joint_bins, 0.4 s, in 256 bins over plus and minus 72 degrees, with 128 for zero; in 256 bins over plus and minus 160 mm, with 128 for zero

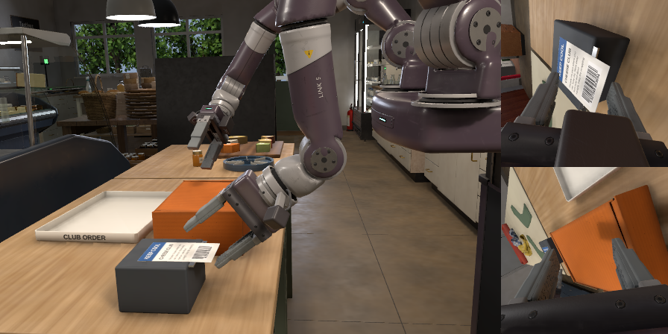R joints 11 38 43 65 -111 -52 -46, 546 -115 157, 24 70 -67, -22 -63 -74, 68. L joints 24 30 60 99 -22 -60 -94, 449 286 93, 79 0 -61, -61 0 -79, 64. Torso joints 776. Base. Camera 299 949 351, 12 -97 -21, -99 -11 -3

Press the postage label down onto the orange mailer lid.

128 128 128 128 128 128 128 185 128 128 128 128 128 128 128 83 128 128 128 128
